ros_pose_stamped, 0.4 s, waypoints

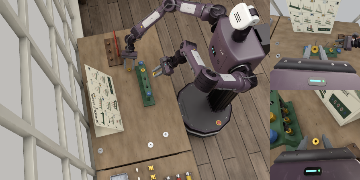R 635 -220 53, 22 67 -71, 95 -31 0, 49. L 501 -14 294, 71 0 -71, 0 -100 -1, 25. Base. Camera 743 692 1744, -6 -39 -92, -98 21 -2
right_pose: {position: {x: 0.6354, y: -0.2202, z: 0.0525}, orientation: {x: -0.747, y: -0.543, z: -0.308, w: 0.226}}
right_gripper: {position: 0.0493}
left_pose: {position: {x: 0.5006, y: -0.0140, z: 0.2942}, orientation: {x: -0.923, y: 0.002, z: -0.384, w: 0.002}}
left_gripper: {position: 0.0255}
base: {forward: 0.0000, left: 0.0000, turn_left: 0.000}

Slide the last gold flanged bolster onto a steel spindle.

right_pose: {position: {x: 0.6345, y: -0.2221, z: 0.0325}, orientation: {x: -0.746, y: -0.543, z: -0.313, w: 0.226}}
right_gripper: {position: 0.0093}
left_pose: {position: {x: 0.5317, y: -0.0169, z: 0.2925}, orientation: {x: -0.923, y: 0.002, z: -0.384, w: 0.002}}
left_gripper: {position: 0.0007}
